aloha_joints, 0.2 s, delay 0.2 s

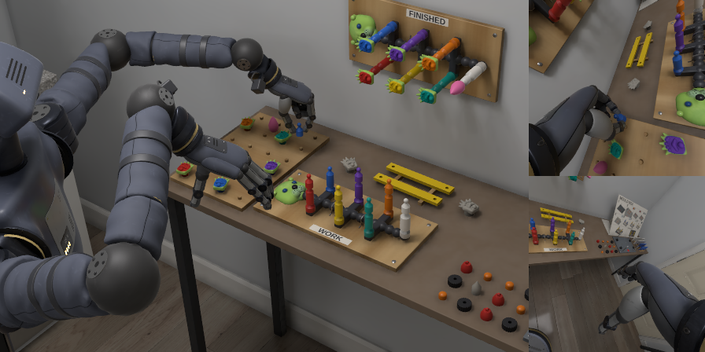R joints 125 36 -81 117 92 -98 81, 433 -88 324, 0 0 -100, 100 0 0, 96, tips 15 -12 123, 21 106 124, 4 106 125, -13 107 122, -28 104 102. L joints 101 75 -103 89 82 -52 18, 584 469 92, 0 0 -100, -100 0 0, 3, tips 15 -35 124, 16 -63 125, 6 -44 72, -10 -40 65, -21 -39 58. Torso joints 583. Base. Camera 485 -1261 1205, 1 81 -58, 100 -5 -7
[1.760, 1.308, -1.796, 1.557, 1.435, -0.903, 0.311, 0.03, 0.015, -0.035, 0.124, 0.016, -0.063, 0.125, 0.006, -0.044, 0.072, -0.010, -0.040, 0.065, -0.021, -0.039, 0.058, 2.177, 0.629, -1.417, 2.037, 1.601, -1.702, 1.408, 1.00, 0.015, -0.012, 0.123, 0.021, 0.106, 0.124, 0.004, 0.106, 0.125, -0.013, 0.107, 0.122, -0.028, 0.104, 0.102, 0.583, 0.000, 0.000, 0.000]

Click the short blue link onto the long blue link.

[1.840, 1.269, -1.760, 1.739, 1.344, -1.051, 0.544, 0.00, 0.016, -0.046, 0.120, 0.017, -0.051, 0.121, 0.006, -0.044, 0.069, -0.010, -0.040, 0.061, -0.020, -0.040, 0.054, 2.173, 0.630, -1.419, 2.042, 1.597, -1.699, 1.412, 1.00, 0.015, -0.012, 0.123, 0.021, 0.106, 0.124, 0.004, 0.106, 0.125, -0.013, 0.107, 0.122, -0.028, 0.104, 0.102, 0.585, 0.000, 0.000, 0.000]
